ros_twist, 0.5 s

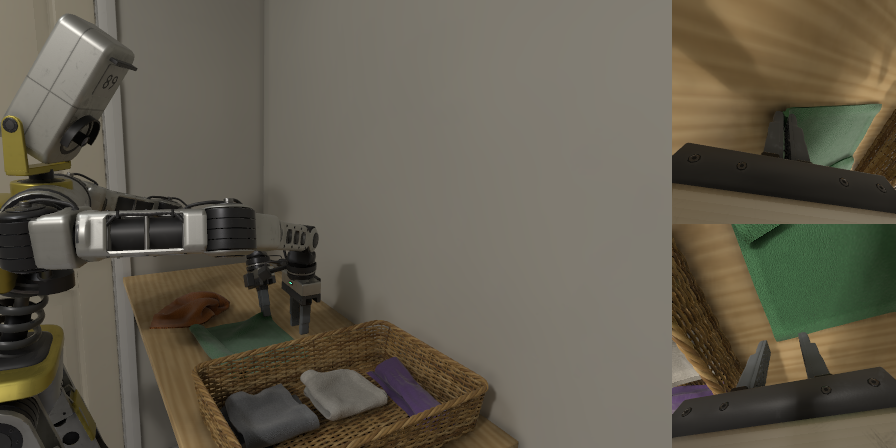R 537 -117 82, 0 2 -100, -9 100 2, 38. L 523 109 23, 3 -43 -90, 7 -90 43, 4. Base. Camera 181 -1028 532, 43 88 -21, 90 -43 4

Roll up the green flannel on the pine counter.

right_twist: {linear: {x: 0.011, y: 0.033, z: -0.031}, angular: {x: 0.09, y: 0.01, z: 0.01}}
right_gripper: {position: 0.039}
left_twist: {linear: {x: 0.001, y: 0.051, z: 0.002}, angular: {x: -0.35, y: -0.02, z: 0.00}}
left_gripper: {position: 0.002}
cmd_vel: {linear: {x: 0.000, y: 0.000}, angular: {z: 0.000}}
